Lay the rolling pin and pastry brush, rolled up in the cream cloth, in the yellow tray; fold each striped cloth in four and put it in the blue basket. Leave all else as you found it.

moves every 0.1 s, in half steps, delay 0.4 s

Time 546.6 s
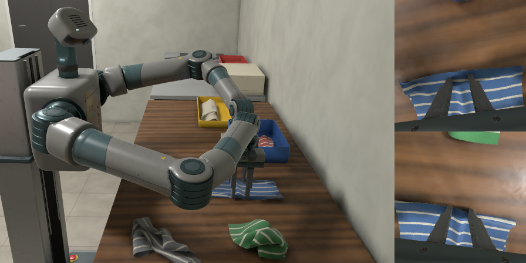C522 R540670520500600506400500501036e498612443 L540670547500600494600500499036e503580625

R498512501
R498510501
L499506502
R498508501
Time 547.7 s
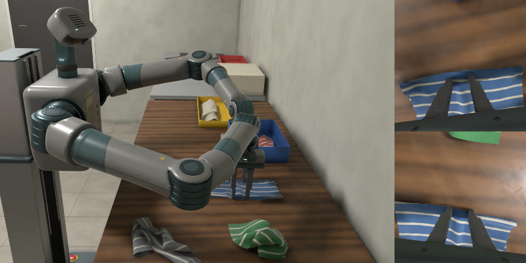C522 R540670520500600506400500501036e497613443 L540670547500600494600500499036e504580625

R500506500500500500497
L498506501500500500497
R500506500499502498497
L498506501500500500497
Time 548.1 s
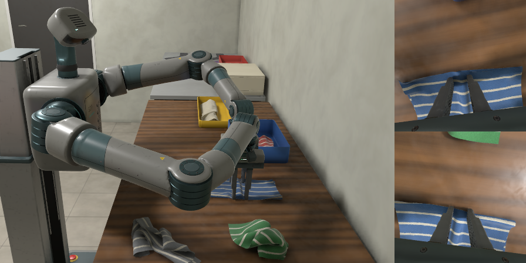C522 R540670520500600506400500500030e497613443 L540670547500600495600500499028e504580624

R498506501498500501497
R498506501498500501500 L499504502498500501497
R499506502500500500497
L499506502498500501497
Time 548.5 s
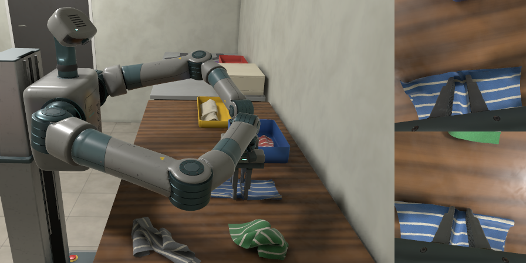C522 R540670520500600506400500501025e497613442 L540670547500600495600500499023e504580624

R500506500499500498497
L496506501500500500497
R500508500500500500497
R500506500500500500500 L496506501500500500497
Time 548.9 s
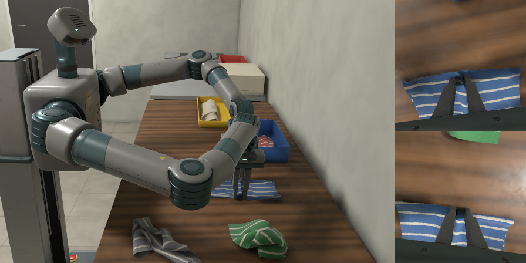C522 R540670520500600506400500501020e497613443 L540670547500600494600500499018e504580625

R500506500500500500497
L499506502501500502497
R498508501498500499497
L499506502500500500497
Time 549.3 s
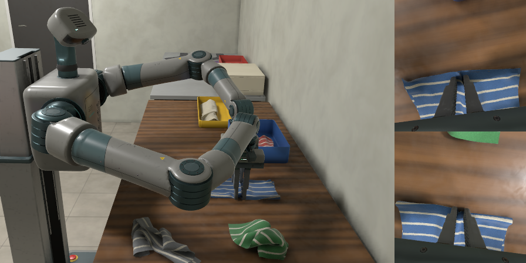C522 R540670520500600506400500501015e497613443 L540670547500600494600500499013e504580625

R498506501500500500497
R498506501500500500500 L498506501500500500497
R500506500500500500497
hold
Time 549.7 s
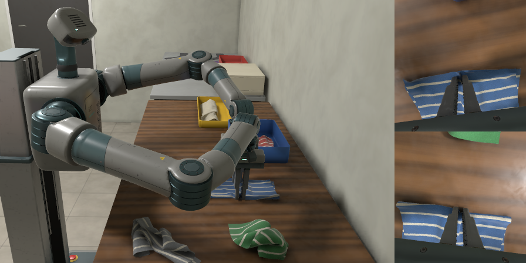C522 R540670520500600506400500501011e498613443 L540670547500600494600500499007e504580625

hold
hold
R500508500
R500508500500500500507
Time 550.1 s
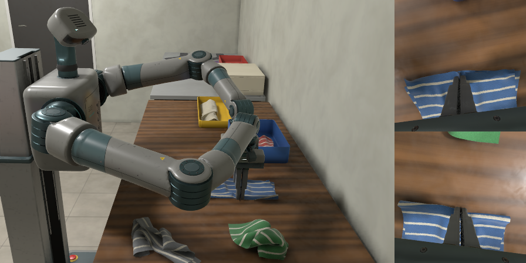C522 R540670520500600506400500500003e497613443 L540670547500600494600500499002e504580625

hold
R498506501500500500507
hold
hold
hold
R498508501
hold
hold
R498506501
hold
hold
R500508500
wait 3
R498506501498502499492 L496506501500500500497
hold
hold
R498506501500500500500
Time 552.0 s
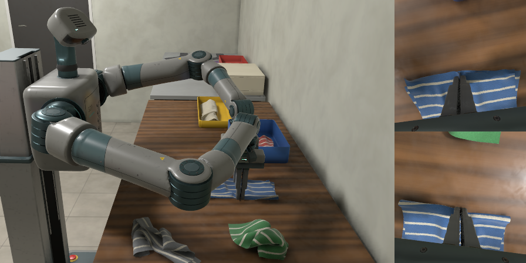C522 R540670520500600506400500500004e497613443 L540670547500600494600500499002e504580624

hold
hold
R498498501 L498498501500500500500
hold
hold
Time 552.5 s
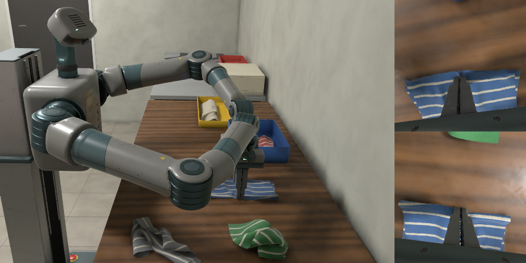C522 R540670520501600506400500501003e498613443 L540670547500600495600500499002e504580625

L498500501
L498498501
R498498501
hold
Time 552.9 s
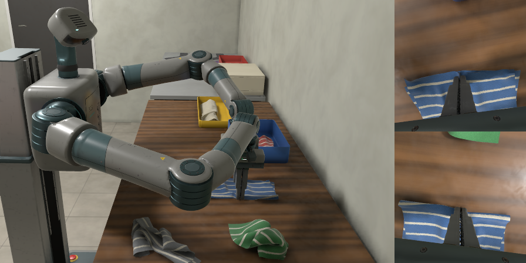C522 R540670520500600506400500501003e498613443 L540670547500600495600500499002e504580625

hold
R498498501500500500533 L498498501500500500534
hold
hold
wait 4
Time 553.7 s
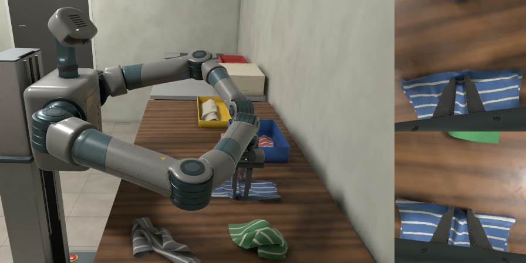C522 R540670520500600506400500501036e498613443 L540670547500600495600500499036e504580624

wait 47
R502488499 L501490502498500501500
R508478500 L506480505
R525462499499500502500 L522464504
R542454500 L540456503499500502500
R561458501499500504500 L561460501499498504500
R571470500 L571470502
R577482500499500504500 L578484502499500504500
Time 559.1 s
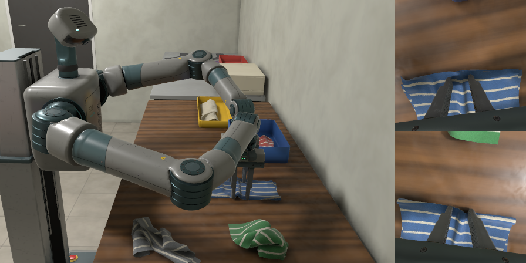C522 R541668520500600506400500501036e498611443 L541668547500600494600500499036e503579625

R582490501499500504500 L580492502499500504500
R582498501 L582498501499500504500
R580504502501500502500 L580504502
R571506500501500502500 L569508501501500502500
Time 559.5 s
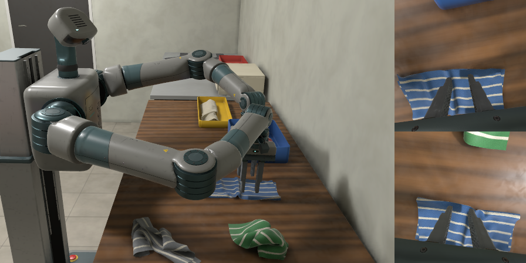C522 R550662520497600506400497501036e501607450 L550662547497600494600503500036e504580619

R556506500 L554506501
R534504501 L534504501
hold
hold
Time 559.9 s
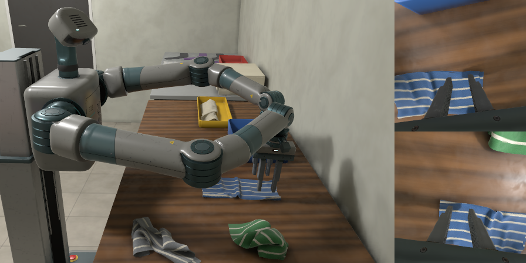C522 R564662519494600506400494501036e505605461 L564662547494600493600506499036e506586608

hold
hold
hold
R500502500500500500492 L498502501500500500492
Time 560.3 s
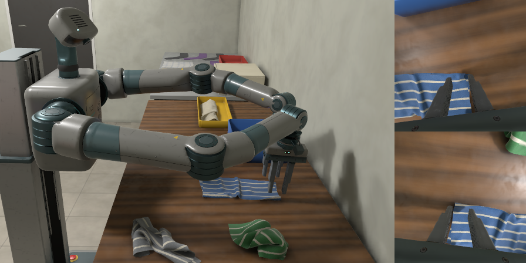C522 R570663519494600506400493501036e506605465 L570663547493600493600507499036e506588603

R500506500 L499506498
R499512498 L501514496500500500492
R499518496 L502518493
R500520494 L504520493502500499500
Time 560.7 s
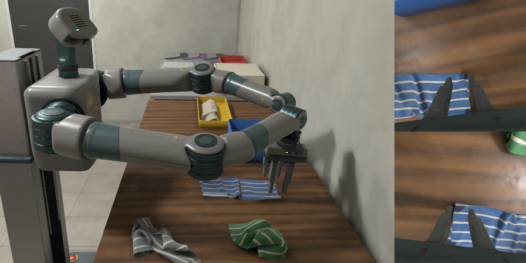C522 R570663519494600506400494501034e506605465 L570663547494600494600506499036e506588603

R500520494 L507518494
R501516496 L505516494
R499514498 L503514495
hold
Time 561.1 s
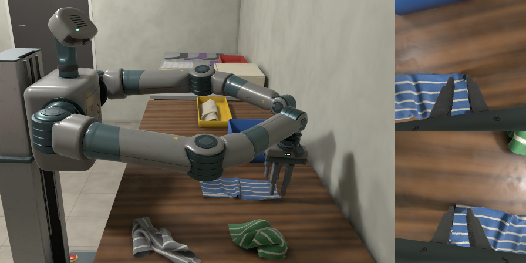C522 R570666519494600506400494501028e506606464 L571666546494600494600506499027e506590600

R498504501
hold
hold
hold
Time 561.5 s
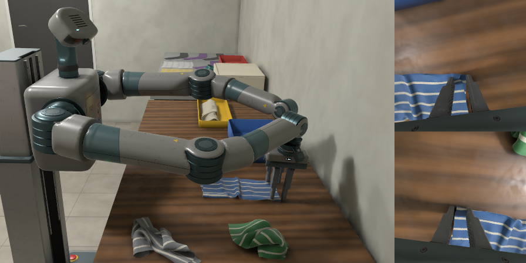C522 R571669518494600506400494501028e506608464 L572669545494600495600506499027e506593597

hold
hold
L497500503
R498500501
L499502502
L499502502
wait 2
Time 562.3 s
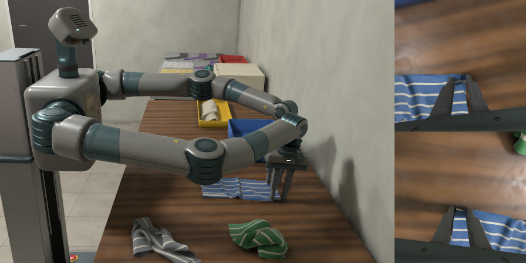C522 R571669518494600506400494501028e506608464 L572669545494600495600506499027e506593597

hold
hold
hold
hold
